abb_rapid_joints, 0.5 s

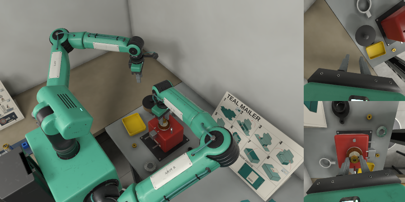R joints 117 14 -106 105 -67 76 164, 488 25 177, 0 0 -100, -99 -17 0, 31. L joints 123 55 -112 108 109 -89 5, 537 297 221, 0 0 -100, -70 -71 0, 32. Torso joints 590. Base. Camera 62 -536 1142, 36 55 -76, 80 -59 -5
T_ROB_R: MoveAbsJ [116.6,14.5,-106.3,104.5,-66.9,75.8,163.6], vmax, fine, tool0;
T_ROB_R: g_MoveTo 31.1;
T_ROB_L: MoveAbsJ [123.3,54.8,-112.5,108.4,109.2,-89.2,5.1], vmax, fine, tool0;
T_ROB_L: g_MoveTo 32.1;
Set_torso [589.9];
Set_base [0.0,0.0,0.0];

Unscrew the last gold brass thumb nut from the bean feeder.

T_ROB_R: MoveAbsJ [116.8,14.4,-106.5,104.5,-66.6,75.7,165.9], vmax, fine, tool0;
T_ROB_R: g_MoveTo 0.1;
Set_base [0.0,-0.1,0.0];
